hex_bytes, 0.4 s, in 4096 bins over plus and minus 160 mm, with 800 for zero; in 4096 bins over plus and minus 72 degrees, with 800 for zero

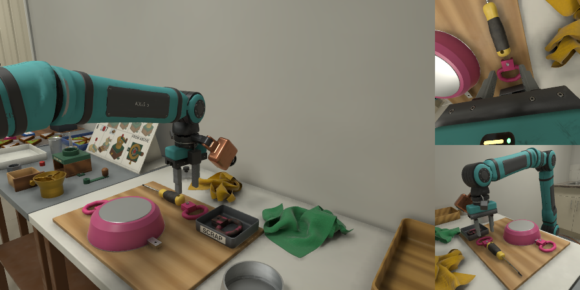R -80 353 770, 0 100 0, 73 0 69, 49. Camera 440, 1 29 96, 100 -2 0

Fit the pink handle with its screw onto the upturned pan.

8018019CD8068028088E9
